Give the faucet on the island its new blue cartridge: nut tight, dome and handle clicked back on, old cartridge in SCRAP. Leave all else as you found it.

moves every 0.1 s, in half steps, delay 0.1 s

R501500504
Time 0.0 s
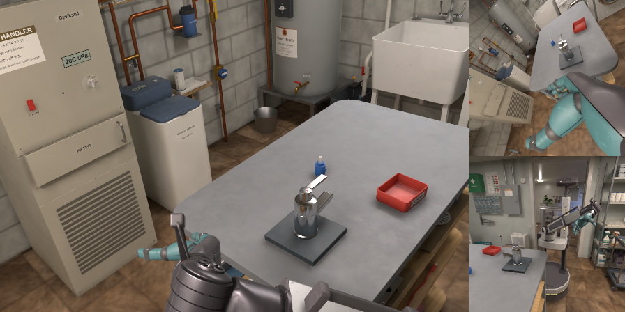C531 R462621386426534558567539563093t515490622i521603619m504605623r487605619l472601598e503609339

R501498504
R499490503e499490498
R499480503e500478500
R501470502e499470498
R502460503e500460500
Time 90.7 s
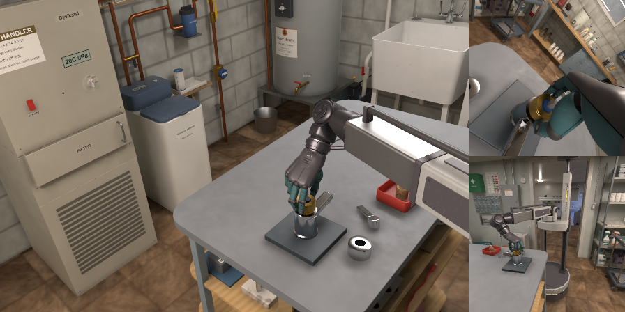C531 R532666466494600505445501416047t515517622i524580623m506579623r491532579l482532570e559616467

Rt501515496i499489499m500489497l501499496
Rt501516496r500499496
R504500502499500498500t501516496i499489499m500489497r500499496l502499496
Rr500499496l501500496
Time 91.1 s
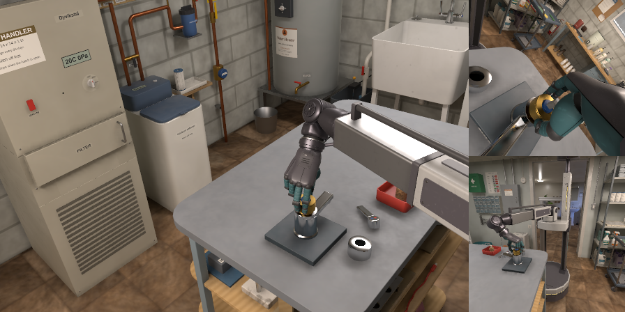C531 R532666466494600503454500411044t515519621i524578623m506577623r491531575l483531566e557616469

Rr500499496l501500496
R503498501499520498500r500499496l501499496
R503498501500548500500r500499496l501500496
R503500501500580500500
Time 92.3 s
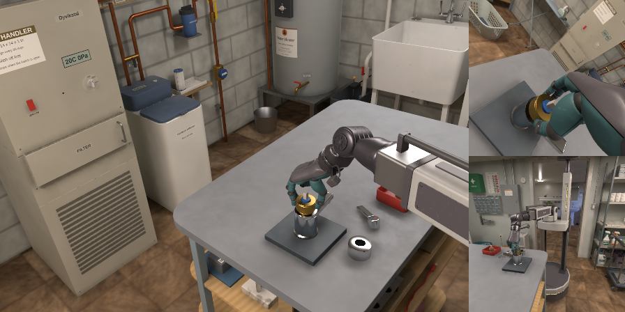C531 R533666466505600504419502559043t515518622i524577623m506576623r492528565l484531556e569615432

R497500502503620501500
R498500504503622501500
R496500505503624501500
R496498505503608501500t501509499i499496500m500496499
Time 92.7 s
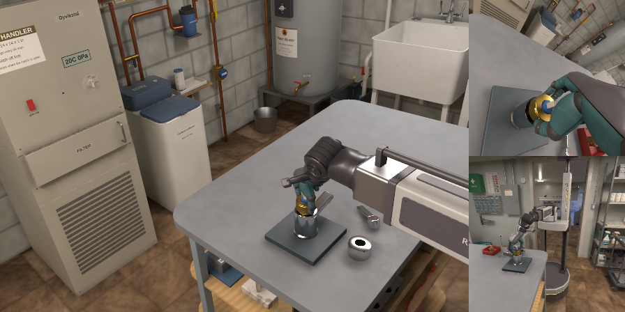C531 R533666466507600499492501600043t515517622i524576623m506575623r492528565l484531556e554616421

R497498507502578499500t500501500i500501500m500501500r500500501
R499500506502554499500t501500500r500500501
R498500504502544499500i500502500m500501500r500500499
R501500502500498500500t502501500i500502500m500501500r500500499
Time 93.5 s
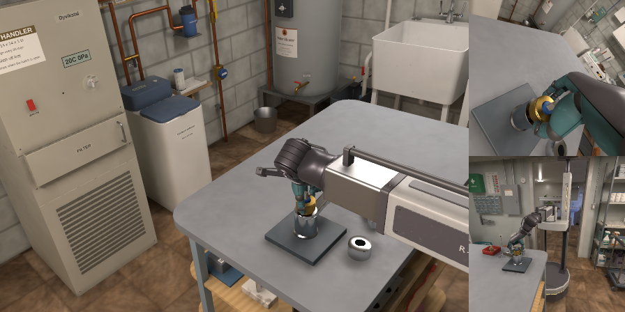C531 R532666466507600497539500592053t515513622i524581623m506581623r492528566l484531557e540616423

Rt500499500m500502500r500500503l500500502
R501500502500482500500t500501500r500501506l499500508
R501500502500456500500l499500507
R500500500498424501500t500501500m501500500r500500505l499501510
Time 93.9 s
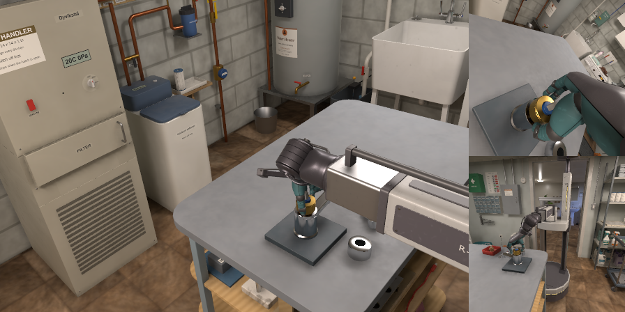C531 R533666466507600498525500597054t515513622i524581623m506582623r492529571l483530562e543616422

R500500500498398501500r499501503
R503500501501386502500r499501503
R503500501502384503500r500501502l500502504
R503500501501384504500r500501502l500501502
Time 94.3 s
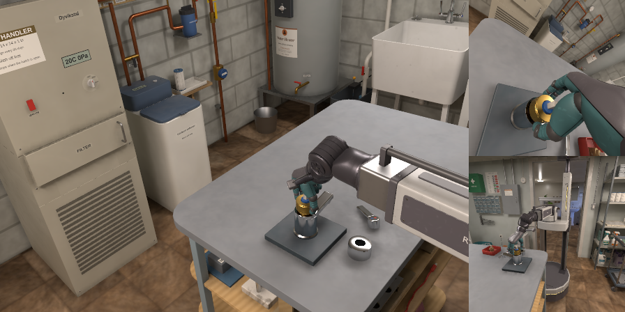C531 R533666466508600502460501592054t515513622i524582623m507582623r491530575l482531568e556616421

R502498503499386503500r500501502l500501502
R501498504499384503500
R501500504499382503500
R502500503499380503500t500503500i500496500m500496500
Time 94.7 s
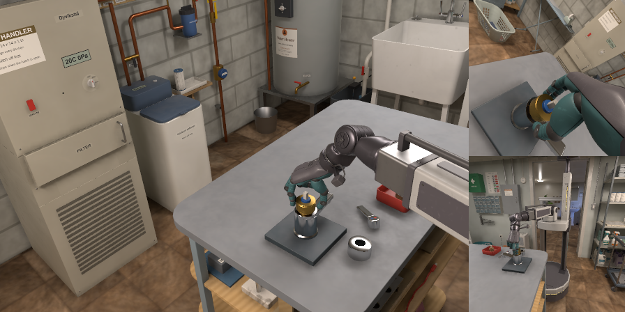C531 R533666466503600507405501533054t515513622i524582623m507582623r492531578l482532570e570616433

R501500502498380501500t500504500i500494500m500495500
R499500503497378502500t500504500m500495500
R499500503496378501500t500503500i499499500m499500500
R502500503497390499500m500501500
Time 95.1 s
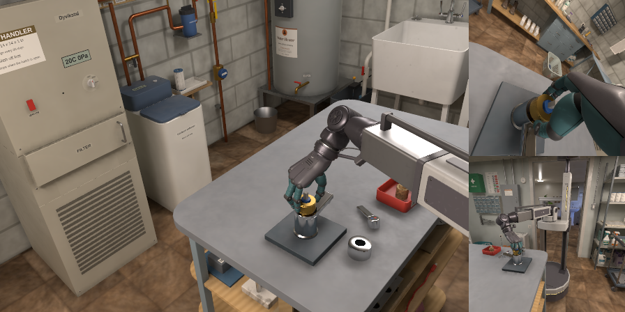C531 R532666466496600507414500449047t515516622i524578623m507579623r492531578l482532570e569616455

R502500503497412499500t500502500
R501498502497456499500t500502500
R501500502497512499500t500503500
R501500502499546498500i500499500
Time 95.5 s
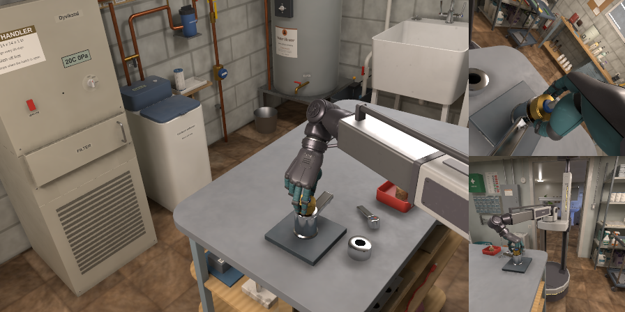C531 R533666466494600504447500415047t515518622i523580623m506580623r492531578l482532570e559616468

R501500502499552498500t500501499i500498500m500497499
R500498500500546500500t501508498i500494500m500493498r500500497l501500498
R500500500500542500500t502514497i499490500m499489498r500499496l502499496
R498500501500540500500t502516496i499490499r500499496
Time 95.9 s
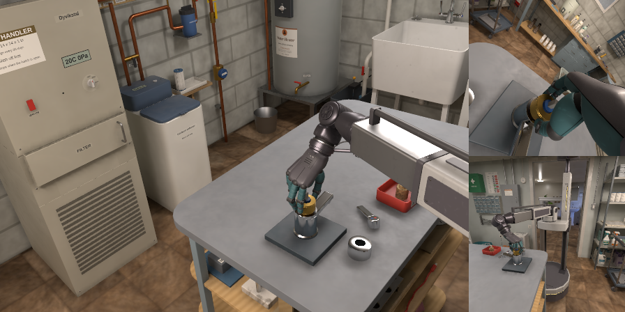C531 R533666466496600505419500442044t515519621i524579623m506579623r492531576l482532568e566616460

R499498503500540500500t502516496r500499496l502499496
R501500502501540502500t502517496i499490499m500491498r500499496l502500496
R501500502501542502500t501517496r500499496l501499496
R501498502500542500500r500499496l501499496
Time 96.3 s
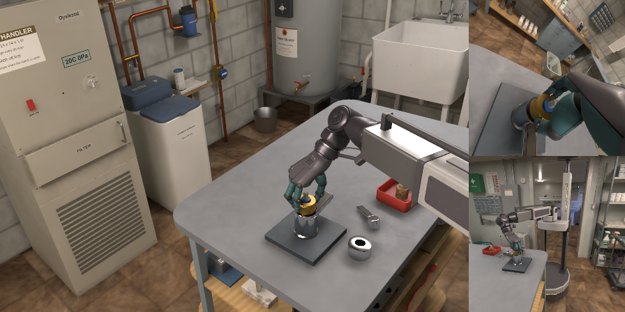C531 R533666466497600506407500464043t516520621i524578623m506578623r492530573l484531564e569616455

R499498503500542500500r500499496l500499496
R498500501500540500500
R498500501500540500500r500499496
R499500503500558500500r500499496l500501498
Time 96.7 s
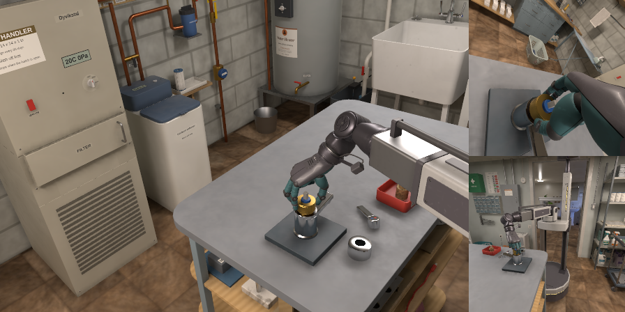C531 R533666466500600506400500494043t516520622i524578623m506577623r492529569l483530559e571616447

R499500503502590499500
R499500503502614499500
R498500501502620499500r500501497
R497500502500618500500
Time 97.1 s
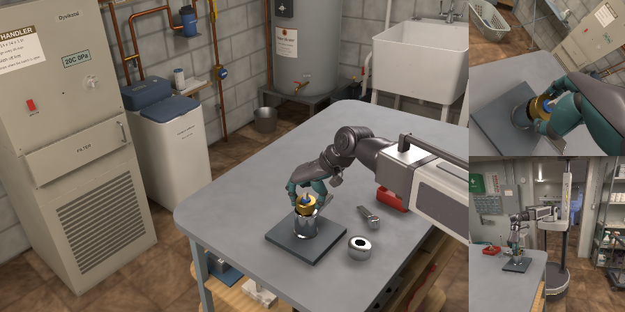C531 R533666466505600505418501557043t516519622i524578623m506577623r492528566l483531557e569616432

R498500504501618502500
R499500506502620499500
R499500506501622497500
R500500507501624497500t501511498i499495500m500496499
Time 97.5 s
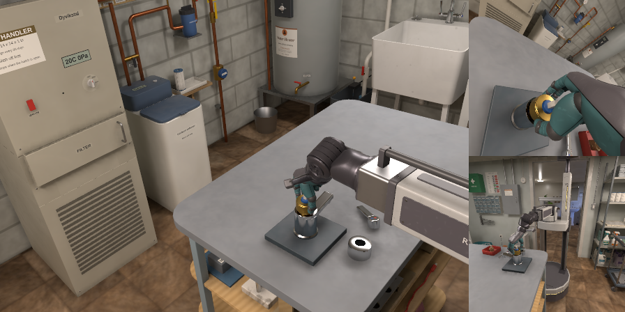C531 R532666466506600499499501600043t515518622i524577623m506576623r492529564l483531557e550616420

R500500507501626497500t501502500i500499500m500499500r500500499
R502500506499618498500t501500500i500501500m500501500r500500501
R502500506499596498500i500502500r499500500
R502500503498558497500t502501500i500502500m500502500r500500499
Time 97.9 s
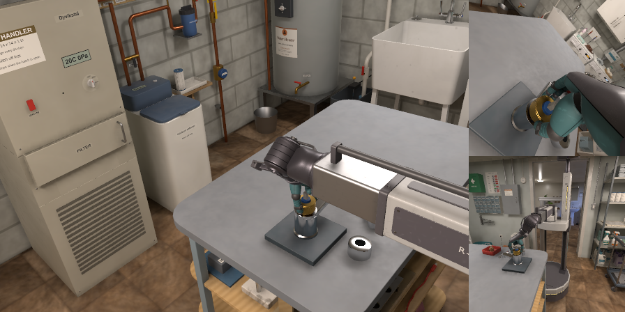C531 R532666466504600496567500575047t514515622i524577623m506577623r492529565l483531557e535616426

R501502502498500497500t502501500i500503500m500502500r500500499
R501502502496446498500t502499500i500504500m500504500
R502502499497406499500
R502500499498386501500t500499499
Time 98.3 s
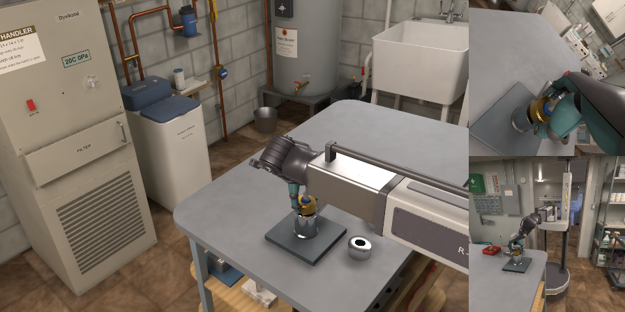C531 R532666466506600496559500581051t516514622i524581623m506580623r492528565l483531557e532616428

R503500498500376500500
R503500498500376500500
R503500498501378502500t499500500
R503500501499380503500r500500503l500500502
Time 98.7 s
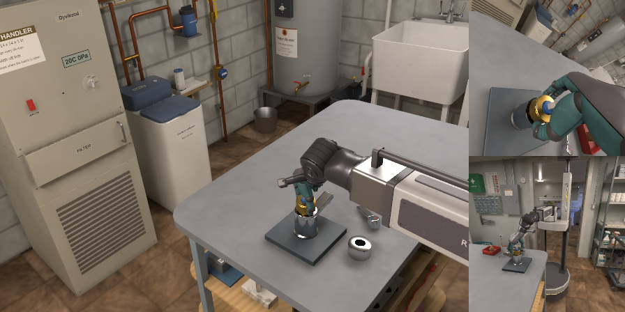C531 R532666466508600501476501597053t516513621i524582623m506581623r492528565l483531557e552616420

R504500502499382503500r499501506l500500509
R503500505499380503500m500501500l500500506
R502500503499378503500l499501509
R501500504498376504500i500499500m500498500r499502507l499502508
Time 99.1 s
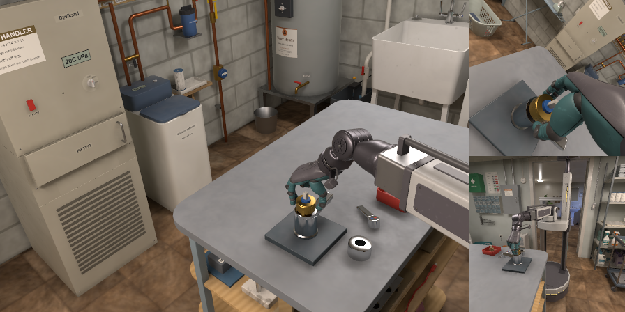C531 R533666466505600506411501546053t515513621i524582623m506582623r492529571l483531563e568616429

R499500503497374502500t500503500i500496500m500495500
R501500504497372502500
R502498503497372502500i500496500m500495500
R502498503497378502500t500502501i499500500m500501500
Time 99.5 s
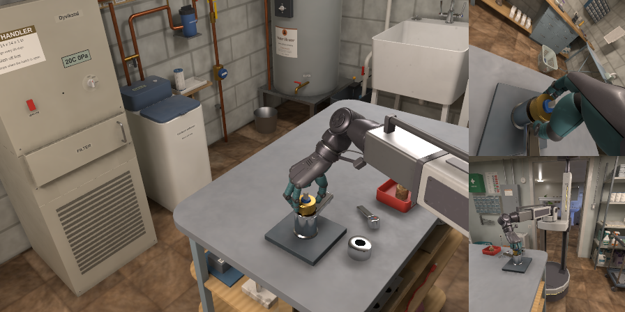C531 R533666466498600507409501460049t515516621i524580623m506579623r491531578l481532570e569616452

R502498503497398502500t500502501m500501500l501500501
R501498502497424499500t500503500
R501500502497458499500t500503500i500501500
Rt500503500
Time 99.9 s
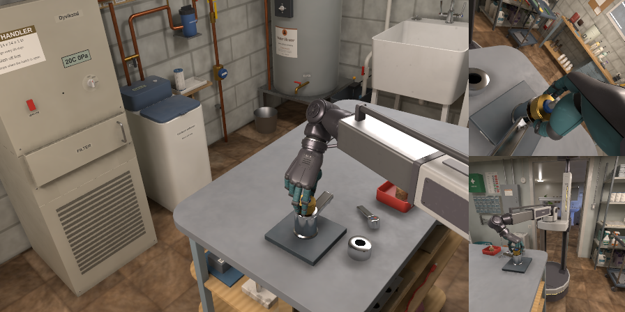C531 R533666466494600504451501413047t515518622i523580623m506580623r491531578l482532570e558616467

R501500502t500501500i500499500m500498500
Rt500508498i500495500m500494499r501499497l501500498
R500498500500506500500t501515496i500491500m500490498r501499496l502499496
R500500500500530500500t501516496
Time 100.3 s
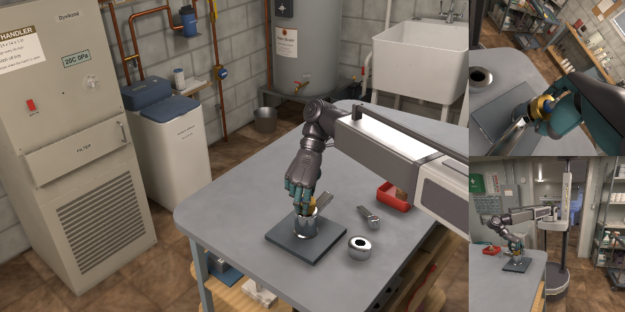C531 R533666466494600503453500412045t515519622i524580623m506579623r491531577l482532569e557616469

R500500500500558500500t501517496i499491499m500489498r500499496l502500496
R500498500500590500500m500490498r500499496l502499496
R500498500500612500500r500499496
R498498501500622500500r500499496l501499496
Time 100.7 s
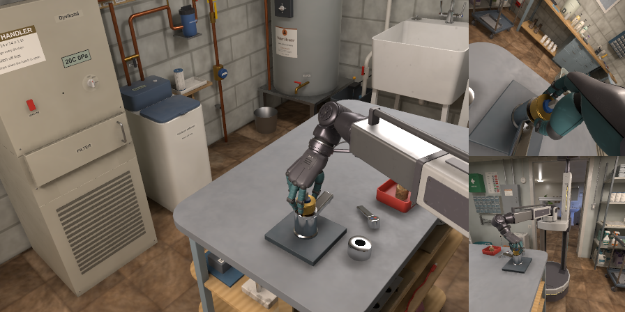C531 R533666466497600505417500444043t515520622i524578623m506578623r492530573l483531564e564616462

R499500503500624500500r500499496l501499496
R499500503503624501500
R499498503503624501500r500499496l500500498
R498498504503622501500
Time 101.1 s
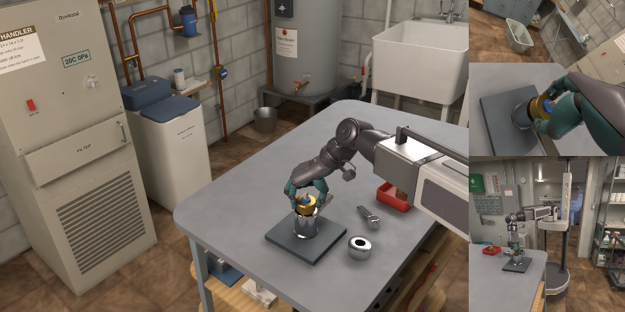C531 R533666466503600506404501529043t516520622i524579623m506578623r492529569l484529560e571616440

R498498504501614502500r500499496l500501499
R498498504503586501500
R499498506503558501500
R499498506500542500500m500492498r499500498l500501499
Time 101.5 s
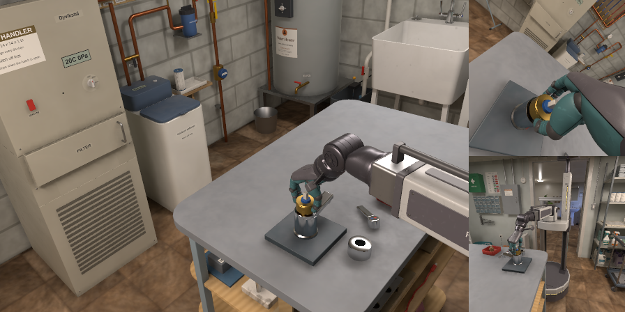C531 R533666466506600503450500587043t516519622i524577623m506577623r492528566l483530558e562616422

R501500502500490500500
hold
R502500503500484500500t501519495i499494500r500501498
hold
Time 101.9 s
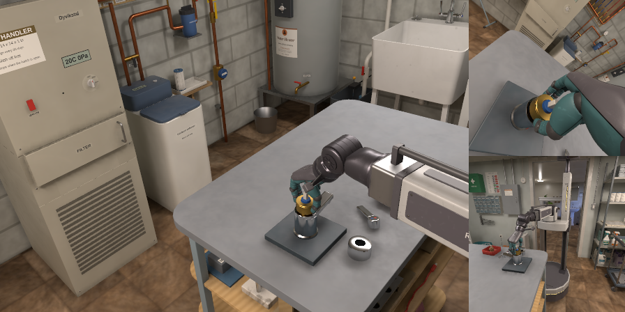C531 R533666466506600504446500584043t516519622i524578623m506577623r492528565l483531557e562616422

hold
R499500503500522500500
R499498503497548499500
R499500503497574499500
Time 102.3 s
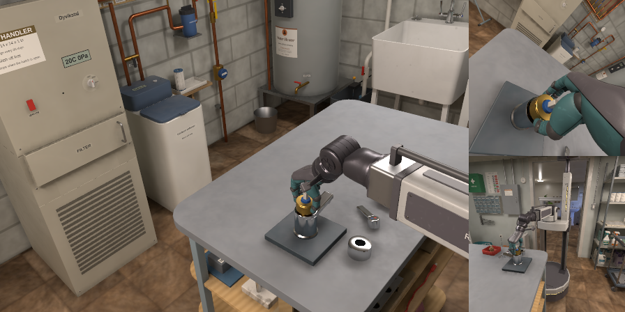C531 R533666465506600503455500589043t516519622i524578623m506577623r492529564l483531556e562616422

R501500504499592498500
R501500504499602498500
R501500504499604498500t500514497i499494500m500494499
R502500506499606498500t500505499i500498500m500498500
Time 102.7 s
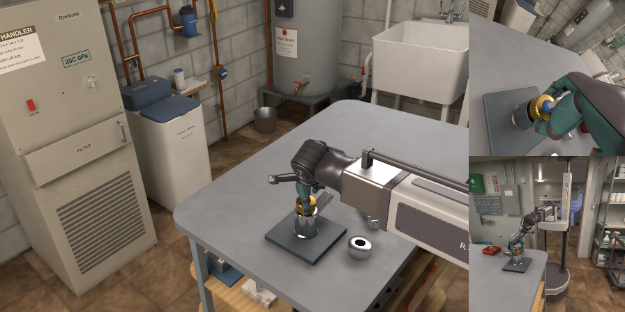C531 R532666465506600498518501598043t516519622i524578623m506577623r492529564l483531556e548616420

R502500506499602498500t501500500i500501500m500501500r500500501
R503500505498586497500t501500500r500500501
R502500503498560497500t501501500i500502500m500502500r500500499
R501500502498510497500t501501500i500502500m500502500r500500499
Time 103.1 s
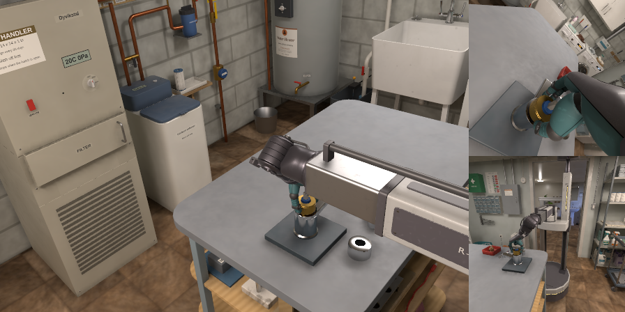C531 R533666466504600495574500567048t514515622i524579623m506578623r492528565l483531557e532616429

R501500502497460499500t502499500i500504500m500504500
R502502499497416499500t502498500
R502500499498388501500t501498499i500502500
R502500499498376501500t500499499
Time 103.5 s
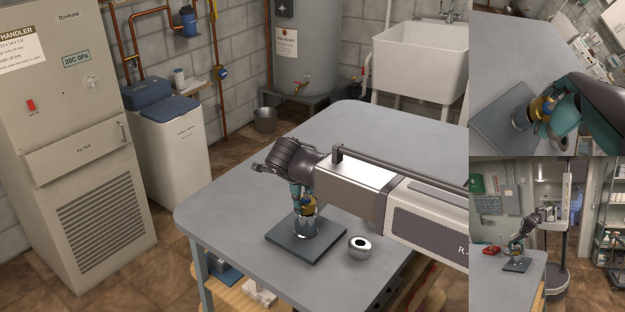C531 R532666466506600496547500589053t516514622i524582623m506581623r492528565l483531557e535616426

R502500499499376503500t499499500r500500503l500500502
R502500499501378502500r500499505l500500509
R503500501501380502500r499502509l500500506
R504500502499380503500l499501509
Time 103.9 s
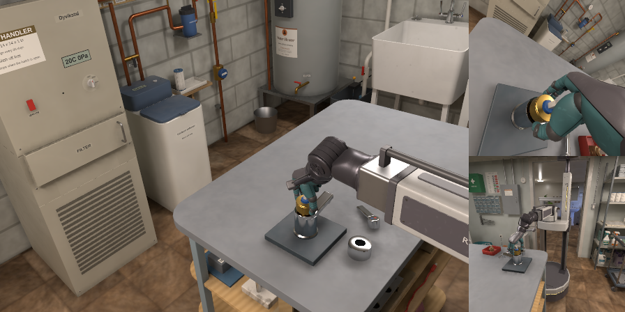C531 R532666465508600502461501592054t516513622i524582623m506582623r492528569l483531561e556616420

R502500503498382504500r499501504
R502500503498380504500r500501503l500501506
R502500503498376504500t499501500i500502500m500499500r500501503l500501505
R502500503498374504500t499505500i500498500m500496500
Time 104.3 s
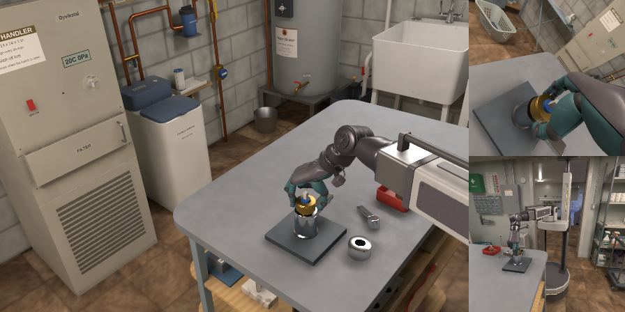C531 R533666465504600506405502532054t516513622i524582623m506582623r491530576l482532568e570616433

R499498503498374504500m500495500r500501501
R499498503498374504500t500504500i500498500m500495500
R499500503497374502500i500498500m500501500
R502500503496390501500i500498500
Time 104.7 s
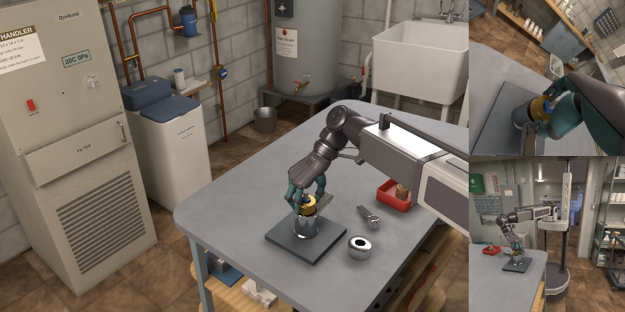C531 R533666466496600506422501437048t515517622i524581623m506579623r491532578l482532570e565616461

R502498503496416501500t500496500m500501500
R501498502497470499500t500496500
R498500501498526501500i500498500
R500500500498574501500t500502500i500502500m500499500
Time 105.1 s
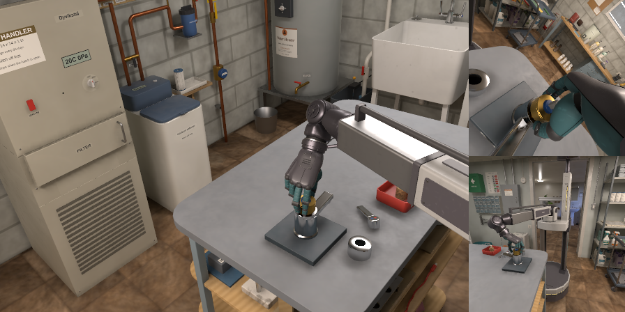C531 R533666466495600504445500416051t515514622i524579623m506580623r491532578l482532571e559616468

R500498500500602500500t501510499i499498500m500495499r500499498l501500499
R500498500500616500500t501517497i499494500m500492498r500499496l501499496
R500498500500620500500t501518496i499492500m500490498l502499496
R498500501500620500500r500499496l502499496
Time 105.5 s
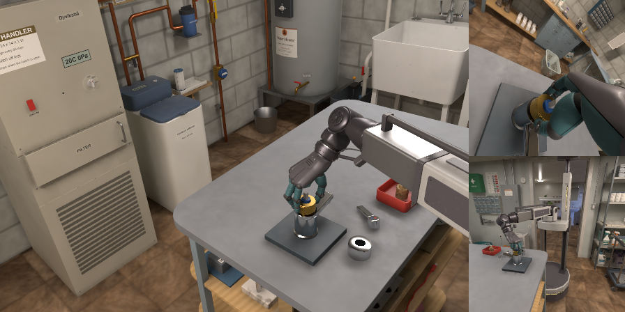C531 R533666466499600506403501474044t515520622i524579623m506578623r492531576l482532568e569616454

R498500501503620501500i499492499r500499496l502500496
R498500501503620501500r500499496l501499496
R498500501503620501500r500499496l501499496
R498498504502616499500r500499496l501499496
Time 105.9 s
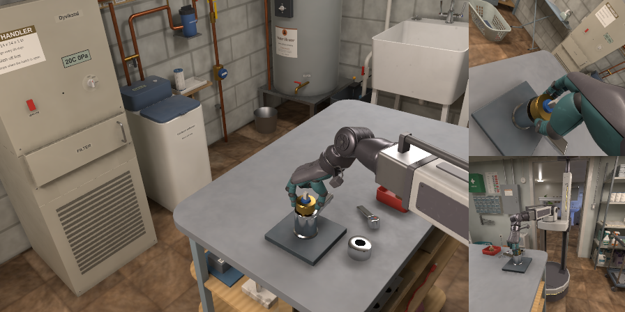C531 R533667465504600504417501556044t515520622i524579623m506578623r492530572l484531563e570616432

R498498504502614499500
R499500506502616499500t502514496r500499496l500500498
R499500506502618499500t502513497i499494500m500493499
R499500506501620497500t501506499i499497500m500497499r500500499
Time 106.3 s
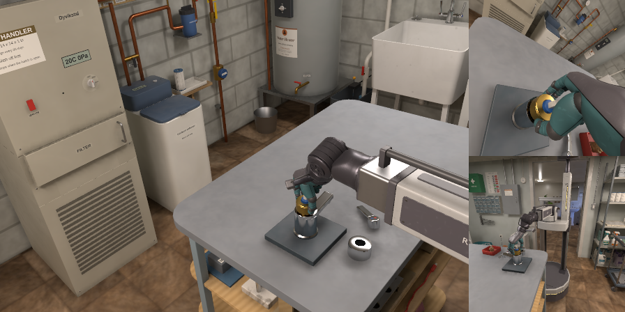C531 R532667465506600499496501600044t515519622i524578623m506577623r492528568l483530559e551616420

R502498506501620497500t500501500i500501500m500501500r500501502l500500501
R502498506499606496500t499500500
R501500504499584496500t500501500i500502500m500502500r500500501
R499500503499534498500t502501500i500502500m500502500
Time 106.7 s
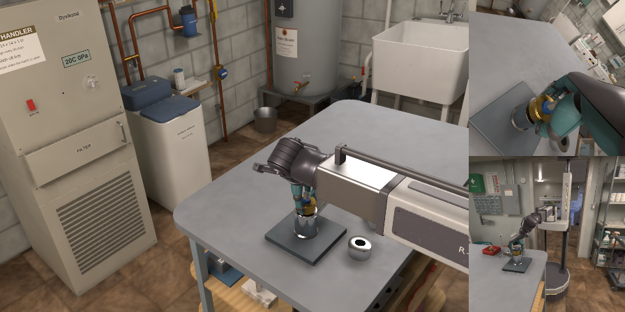C531 R533666466505600495565501576048t513516622i524579623m506578623r492529570l483530560e533616427

R499500503499478498500t502500500i500503500m500503500
R501500502499430498500t502499500i500503500m500503500
R503502501499398498500i500502500
R502500499498384501500
